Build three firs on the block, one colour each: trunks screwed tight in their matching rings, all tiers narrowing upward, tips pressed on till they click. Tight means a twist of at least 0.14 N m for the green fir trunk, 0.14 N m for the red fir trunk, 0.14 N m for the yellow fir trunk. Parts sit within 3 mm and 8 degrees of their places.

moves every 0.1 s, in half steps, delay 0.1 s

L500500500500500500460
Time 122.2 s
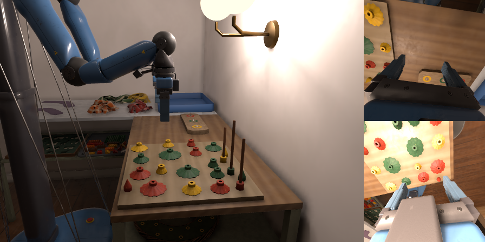C517 R487556453500600500505500400094e411520467 L470569576500600500495500600094e392527581

R490506504 L500500500500472500460
R476516510 L500498500500428500460
R458526516500502500500 L498498500500402500500
R446532522 L498500500500396500460
R438534524500502500500 L498500500500396500467
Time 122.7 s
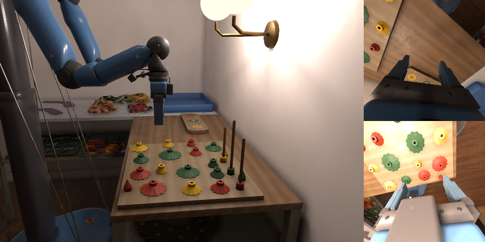C517 R478561457500600500504500400094e403525470 L470569576500600500435500576060e392527581

R436532522 L500498500500394500500
R436528522500502500500 L500498500500394500500
R434526522 L500500500500394500500
R430524522500502500500 L500500500500396500500
R422522522 L498500500500396500500
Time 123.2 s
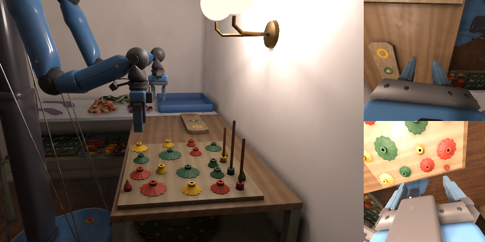C517 R460569463501600500503500400094e383530473 L470569576500600500401500486041e392526581

R422520522500502502500 L504494500498420498500
R426514520 L514488500494460496500
R426510518500502500500 L532478498488482492500
R422506518 L550466496482484488500
R424502516502502500500 L560458496478482484500
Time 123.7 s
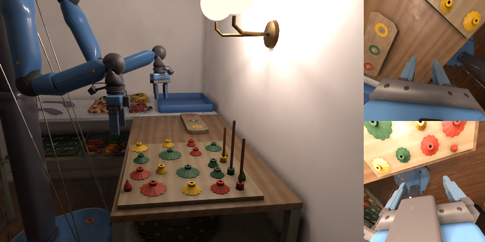C517 R439573468500600499501499400094e361531476 L477564575506599491416500445041e396525582

R428500514 L564456496476480482500
R426496514500504502500 L566454496476478482500
R422490514 L564452496476478480500
R422488512500502500500 L564454496478478478500
R428486512 L564454498478478478500
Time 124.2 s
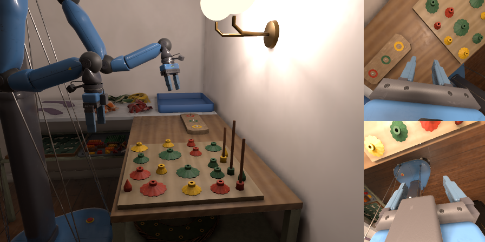C517 R418571472500600500498500400094e339527478 L495552574527592473429500429041e403522585

R430480510500502500500 L564454496478478478500
R428476508 L564454496480478476500
R436476508500502502500 L564454496482478474500
R452480506 L564454498484478474500
R472488502 L562456496484478474500
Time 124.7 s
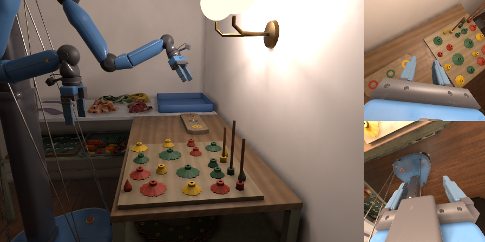C517 R401565474500600500497500400094e322518477 L512539573553578466446500416041e406520587

R488496500 L560458496486480474500
L548466496490484478500
L532476498494488486500
L516488500496494492500
L504496500498498496500
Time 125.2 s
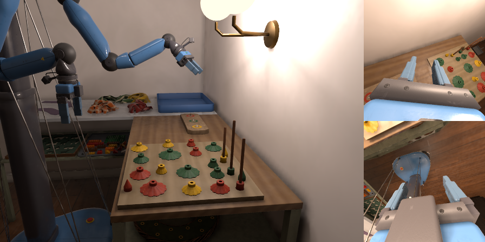C517 R399565474500600500497500400094e320517477 L524531573569565467457500410041e408519586

hold
hold
hold
B501496495
B505486481
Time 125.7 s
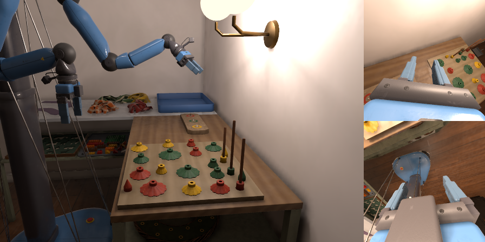C517 R399565474500600500496500400094e320517477 L524531572569564467457500410041e408520585

B510474463
B513464449
B514457441
L504500484 B514456440
B513460445
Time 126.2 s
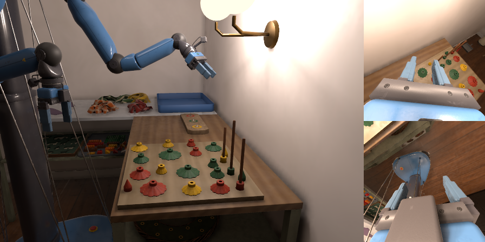C517 R395565444499600500478500403094e318517463 L537531517562564455441500419041e425520553

B511469456
B507481472
hold
hold
hold
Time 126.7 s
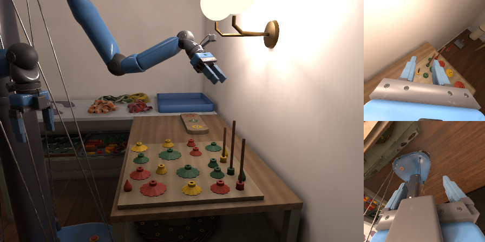C517 R390565432500600500469500405094e315517457 L537531491558564450434500425041e430520537

hold
hold
hold
hold
hold
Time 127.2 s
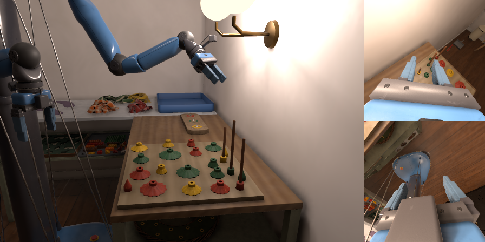C517 R391565431500600500469500405094e316517457 L538531491557564449434500425041e430520537

hold
hold
hold
R500506498e500506500 L500506496e500506500
R500516496e500516500 L500514496e500516500
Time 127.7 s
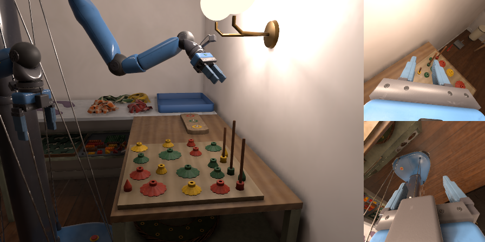C517 R391565432500600500469500405094e316518457 L538531492558564449434500425041e430520537

R500524498e500524500 L498524498e500524500
R500530500e500532500 L500530500e500532500
R500538502e500538500 L500540502e500538500
R500546502e498540500 L500546502e498542500
R500550500e498540500 L500550500e496542500
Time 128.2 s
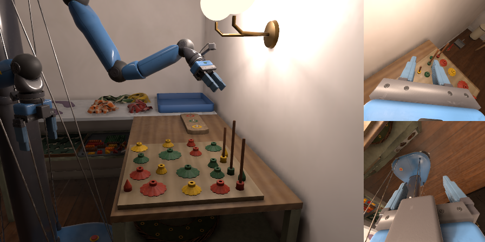C517 R391575432500600500469500405094e315527457 L538541492558564449434500425041e430529537

R500546500e498540500 L500546500e498542500
R498540500e500540500 L500540500e500540500
R498538500e500540500 L500538500e500540500
R500540500e500540502 L500538500e500540500
R500538500e502540500 L500536500e500540500
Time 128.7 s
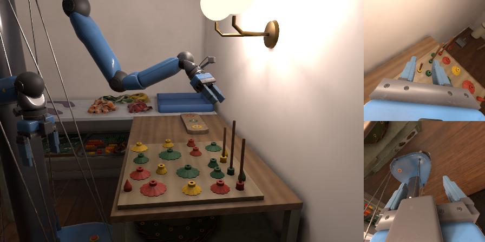C517 R390587432500600500469500405094e315538457 L538553491558564449434500425041e430541537

R500538500e500540500 L500538500e500540500
R500538500e500540500 L500540500e500540500
R500540500e500540500 L500542500e500540500
R500540500e500540500 L500540500e500540500
R500540500e500540500 L498540500e500540500
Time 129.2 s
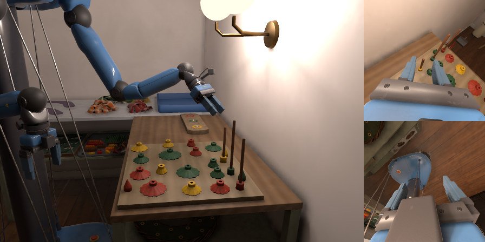C517 R391598432500600500469500405094e315549457 L538565491558564449434500425041e430552537

R500538500e500540500 L498538500e500540500
R500538500e500540500 L500536500e500540500
R500538500e500540500 L500538500e502540500
R500540500e500540500 L500540500e500540500
R500540500e500540500 L500540500e500540500
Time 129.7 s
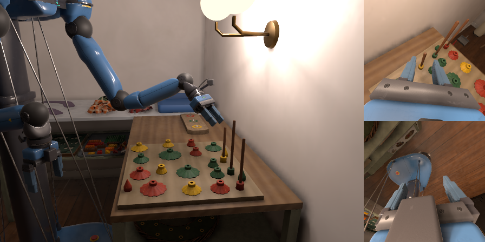C517 R391609432500600500469500405094e315560457 L538576491558564449434500425041e430563537

R500540500e500540500 L500538500e500540500
R498538500e500540500 L500538500e500540500
R498538500e500540500 L500538500e500540500
R500540500e500540500 L500540500e500540500
R500540500e500540500 L500540500e500540500
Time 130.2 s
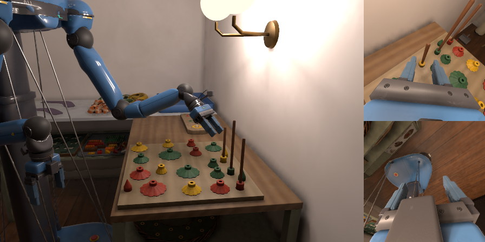C517 R390620432500600500469500405094e315571457 L538587491558564449434500425041e430574537

R500538500e500540500 L500540500e500540500
R500536500e500540500 L500536500e500540500
R500530500e502542500 L500528500e502538500
R500520500e502534500 L500518500e504530500
R500510500e500518500 L500510500e502516500
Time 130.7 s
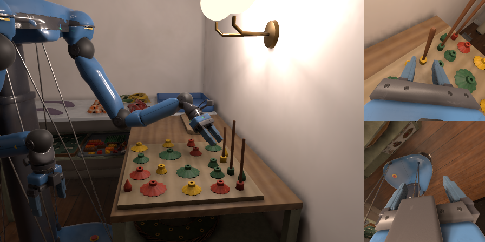C517 R390629432500600500469500405094e316582457 L538595491558564449434500425041e430584537

hold
hold
L498502500
hold
hold
L508508494
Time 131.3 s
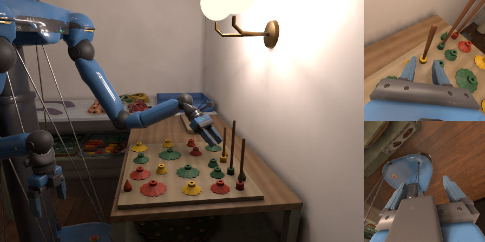C517 R390629432500600500469500405094e316582457 L538596491558564449434500425041e430585537

L518516486
L526524478
L530526474
L526522476
L520512482500500500460
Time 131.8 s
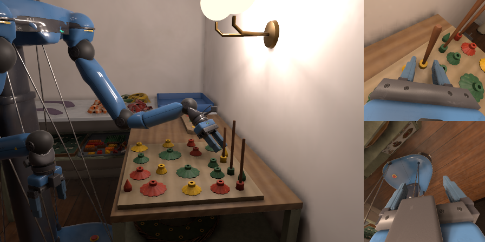C517 R390630432500600500469500405094e316583457 L544601486557564449434500425041e435581535

L510508490500500500460
L504502498500500500460
L500500500
hold
L500500500500500500469
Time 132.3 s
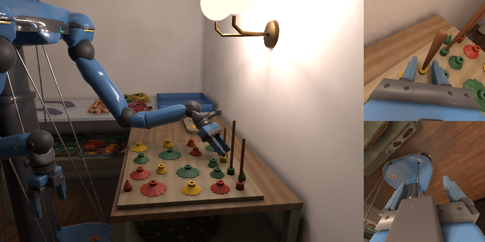C517 R390630432500600500469500405094e316583457 L546603484557564449434500425023e436580534

L500500500
hold
hold
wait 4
L498488498
L498476498
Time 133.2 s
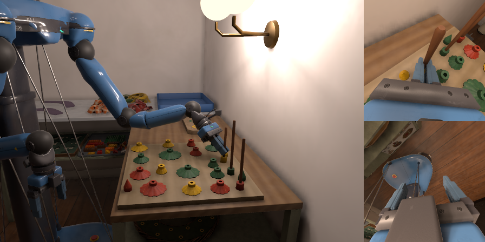C517 R390630432500600500469500405094e316583457 L546602484557564449434500425009e436580534

L500458500
L500448500
L500452500
L500464500
L500480500
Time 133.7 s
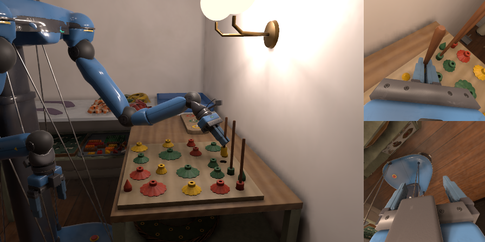C517 R390630432500600500469500405094e316583457 L546591484557564449434500425009e439579533

hold
hold
L494498514500498500500
L488494530500494500500
L478492556500488500500
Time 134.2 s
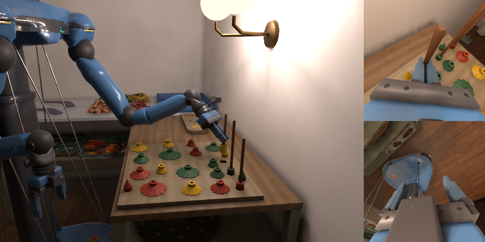C517 R391630432500600500469500405094e316583457 L544589487558564450435500424009e437580534

L472490580500484500500
L472492594500482500500
L476494602500482500500
L480498606500480500500
L484502606500480500500
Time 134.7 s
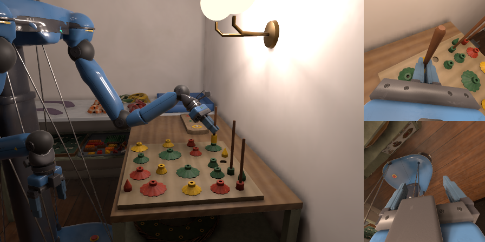C517 R390630432500600500469500405094e316583457 L537587513566564461449500414009e428586543

L486502606500480500500
L486502608502480500500
L486502608502480500500
L484502608500480500500
L484502606500480500500
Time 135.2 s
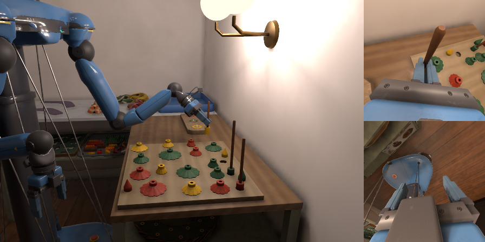C517 R390630432500600500469500405094e316583457 L533588543572564474466500406009e421589550

L484500606500480500500
L484502606500480500500
L484504606500480500500
L484504606502480500500
L484502606502480500500
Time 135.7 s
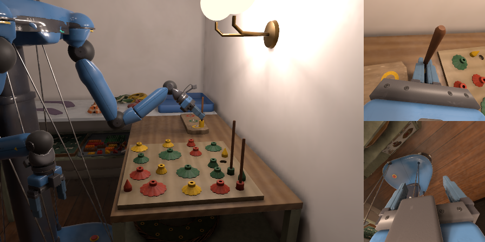C517 R390630432500600500469500405094e316583457 L529589572576564488484500401009e418590557

L484504602500482500500
L484508592500484500500
L490514562500488502500
R500500500 L494518532500492500500
L498512512502496500500
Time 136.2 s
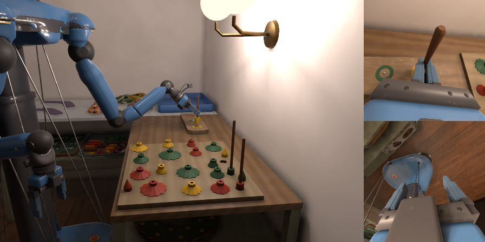C517 R390630432500600500469500405094e316582457 L525592593577564497497499400009e416590562

hold
hold
L500500500
hold
L500504502
L500508502
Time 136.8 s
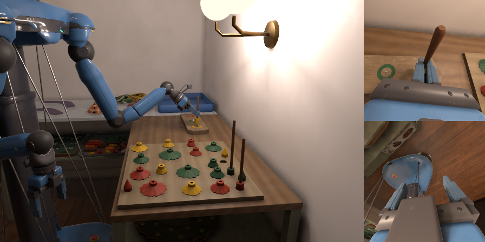C517 R390630432500600500469500405094e316583457 L525593593577564498497500400009e416590562

L500512500
L500516500
L500516500
L500512500
L500506500
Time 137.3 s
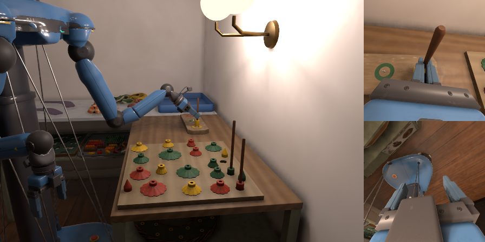C517 R390630432500600500469500405094e316582457 L525596593577564498497500400009e415591561

hold
hold
L500504502500500502533
hold
hold
hold
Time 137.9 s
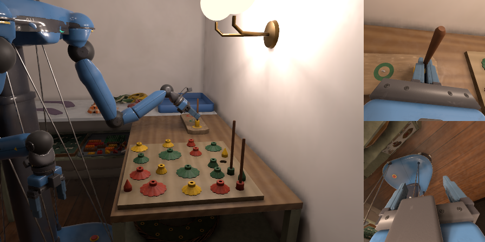C517 R390630432500600500469500405094e316583457 L525597593577564498497500400022e415591561

L500500500
hold
L492494498
L478488500
L466484498
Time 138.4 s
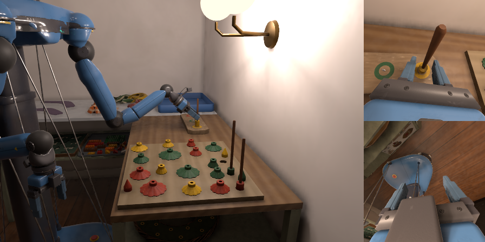C517 R391630432500600500469500405094e316583457 L523596593576564498497500400042e414591561

L456478490500502500500
L460480464500508500500
L474488428500514500500
L492494400500518500500
L506498390500520500500
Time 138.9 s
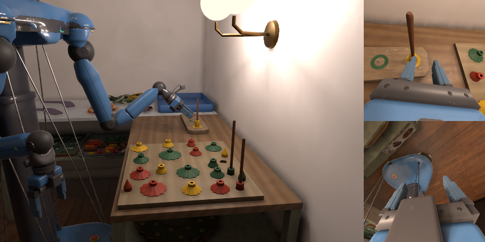C517 R390630432500600500469500405094e316583457 L515592579576564491488500401042e407594556

L514500386500522500500
L520500388498522500500
L524500388498522500500
L526500388500522500500
L526500388500522500500
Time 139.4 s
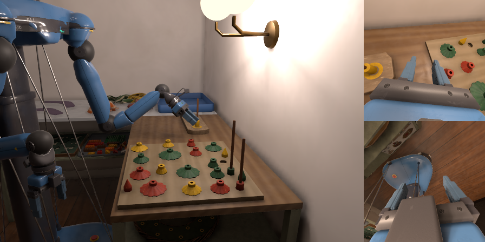C517 R390630432500600500469500405094e316583457 L521592548573564476469500405042e409593550

L524500388498522500500
L524500390498522500500
L524500390500522500500
L524500390500522500500
L524500390500520500500
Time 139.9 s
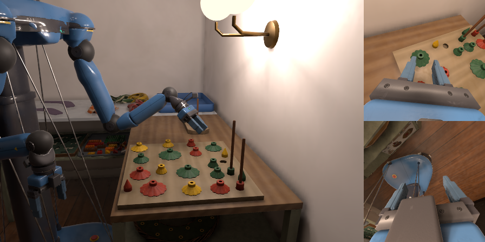C517 R390630432500600500469500405094e316583457 L527592517566565462450500414042e418591544

L526500390498520500500
L526500390498522500500
L524502390500522498500
L524500390500520498500
L526502394500520500500
